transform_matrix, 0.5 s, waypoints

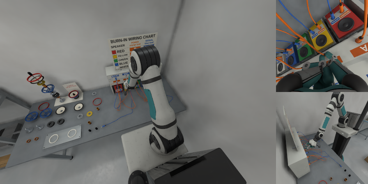R 683 42 169, 70 -4 -72, 72 -1 70, 35, tips 0 40 58, -14 9 69, 10 15 146, -11 14 147, 11 0 74. Base. Camera 13 163 918, 57 -20 -80, -33 -94 0
matrix: 0.032 0.717 0.696 0.683 0.999 -0.007 -0.039 0.042 -0.023 0.697 -0.717 0.169; gripper: 0.035; thumb: 0.000 0.040 0.058; index: -0.014 0.009 0.069; middle: 0.010 0.015 0.146; ring: -0.011 0.014 0.147; little: 0.011 0.000 0.074
base: 0.000 0.000 0.000

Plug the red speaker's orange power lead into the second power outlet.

matrix: 0.033 0.717 0.697 0.687 0.999 -0.008 -0.039 0.042 -0.023 0.697 -0.716 0.170; thumb: 0.000 0.038 0.080; index: 0.006 -0.002 0.024; middle: 0.008 0.012 0.147; ring: -0.006 0.014 0.146; little: -0.005 0.005 0.020
